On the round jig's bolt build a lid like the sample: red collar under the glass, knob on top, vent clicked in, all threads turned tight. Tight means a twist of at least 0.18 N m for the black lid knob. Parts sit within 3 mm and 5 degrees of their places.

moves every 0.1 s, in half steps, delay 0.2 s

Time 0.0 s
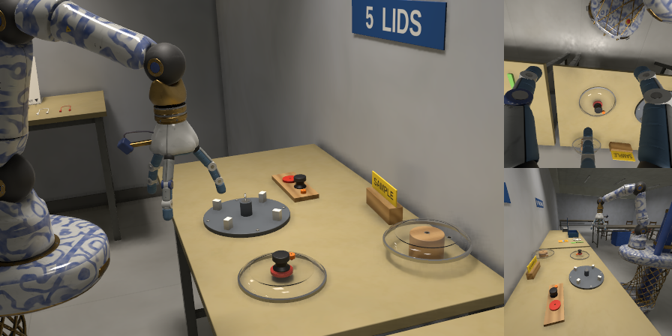C519 R459594492500600500515500599142t500418647i571541647m429541647e384510518

hold
R500494500
R500480500e500482500
R500464500e500464500
R500454500e500456500
R498450499e497456500
R500454500e500458500
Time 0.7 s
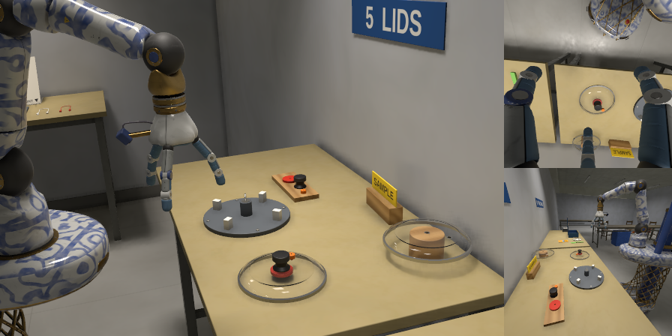C519 R459588492500600500515500599142t500418647i571541647m429541647e384506518

R500466500e503460500
R500482500e503470500
hold
R500500500
hold
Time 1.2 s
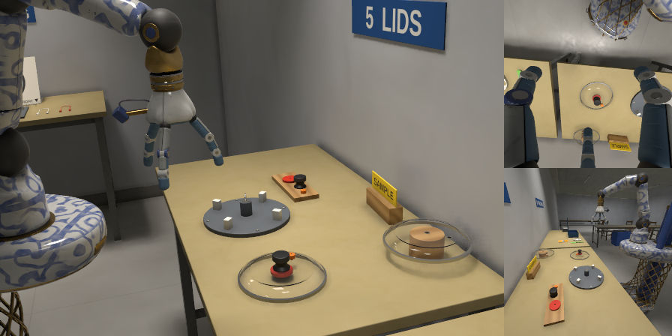C519 R458580492500600500515500599142t500418647i571541647m429541647e384495518

hold
hold
B503504505
B509513516
B517524529
B524534541
